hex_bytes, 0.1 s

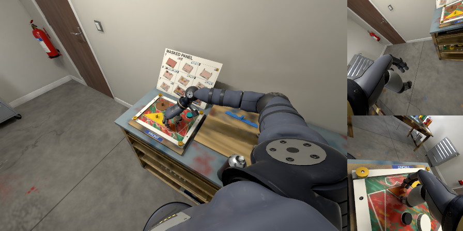R -7 582 436, 0 100 1, -97 0 -23, 27, tips 15 26 125, 24 67 126, 6 68 126, -10 41 66, -22 40 59. L -580 257 -38, 0 100 0, 17 0 -98, 34, tips 15 -22 124, 24 -72 126, 6 -71 125, -10 -40 66, -22 -39 60. Base. Head -30 49. Camera 1498, 0 75 66, 100 0 0

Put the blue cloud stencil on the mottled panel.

7FF8007AD800800800B86800800800800800800800800800800800800800800800800800800800800800A4C800800800800800800800800800800800800800800800800800800800800
